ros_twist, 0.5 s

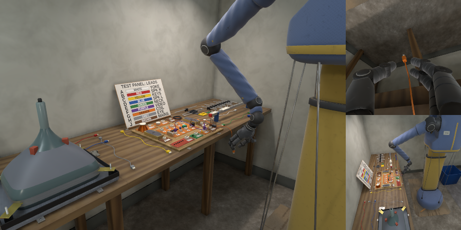R -186 -570 622, -7 -49 -87, 96 -28 8, 36, tips 0 -30 177, 15 28 178, -15 28 178. Base. Camera 960 195 1232, -59 -75 -29, -78 62 0

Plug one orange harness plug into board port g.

twist: {linear: {x: -0.001, y: -0.005, z: -0.004}, angular: {x: 0.00, y: 0.00, z: 0.00}}
gripper: {position: 0.029}
thumb: {thumb_x: 0.000, thumb_y: 0.010, thumb_z: -0.001}
index: {index_x: 0.000, index_y: -0.010, index_z: 0.000}
middle: {middle_x: 0.000, middle_y: -0.007, middle_z: -0.001}
cmd_vel: {linear: {x: 0.000, y: 0.000}, angular: {z: 0.000}}
